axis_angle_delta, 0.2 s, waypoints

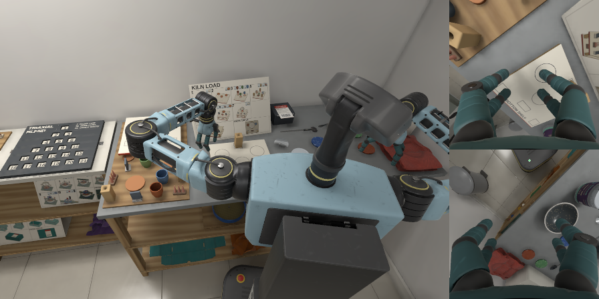R 382 -329 251, 0 0 -100, 50 87 0, 98, tips 19 -57 131, 19 57 131, -19 57 131, -19 -57 131. L 451 342 146, 1 0 -100, 95 -31 1, 46, tips 19 31 131, 19 -31 132, -19 -31 131, -19 31 131. Base. Camera -329 189 918, 69 7 -72, 12 -99 2

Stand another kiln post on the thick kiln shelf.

right position: 0.0 0.0 0.0; rotation: -0.69 -0.69 -0.23 0.1; gripper: 9.8; thumb: 0.0 0.0 0.0; index: 0.0 0.1 0.0; middle: 0.0 0.0 0.0; ring: 0.0 -0.1 0.0
left position: -4.9 4.9 -0.1; rotation: -0.01 0.16 0.99 4.6; gripper: 4.6; thumb: 0.0 0.0 -0.1; index: 0.0 0.0 0.0; middle: 0.0 0.0 0.0
base: 0.0 0.0 0.0
